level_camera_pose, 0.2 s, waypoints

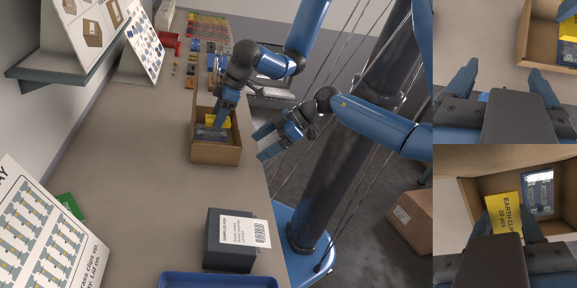R 78 496 800, -21 98 0, -6 -1 100, 48. L 203 505 693, -64 77 -3, -4 0 100, 86. Base. Camera 623, 9 59 80, 99 -15 0
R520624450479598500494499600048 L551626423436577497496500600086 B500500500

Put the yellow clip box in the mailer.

R520628447479598499494500600038
